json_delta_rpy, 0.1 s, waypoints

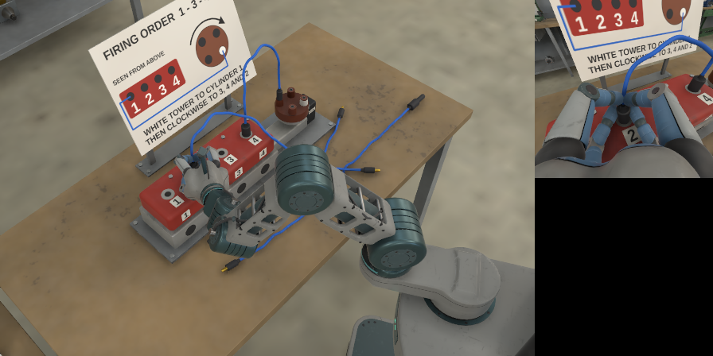R 717 -138 171, 61 -73 -33, -67 -25 -69, 18, tips 0 -13 152, 12 0 151, 0 24 157, -25 0 158. Base. Camera 274 655 1214, 19 -59 -78, -96 -28 -2

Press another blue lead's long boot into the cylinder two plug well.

{"arm": {"position": {"x": 0.7, "y": 1.4, "z": 0.8}, "rotation": {"roll": 1.8, "pitch": 2.0, "yaw": 0.1}, "grip": 0.02, "thumb": {"thumb_x": 0.0, "thumb_y": 16.5, "thumb_z": -9.9}, "index": {"index_x": -24.8, "index_y": 0.0, "index_z": -18.1}, "middle": {"middle_x": 0.0, "middle_y": -39.9, "middle_z": -27.3}, "ring": {"ring_x": 41.4, "ring_y": 0.0, "ring_z": -28.4}}, "base": {"forward": 0.1, "left": 0.0, "turn_left": 0.0}}
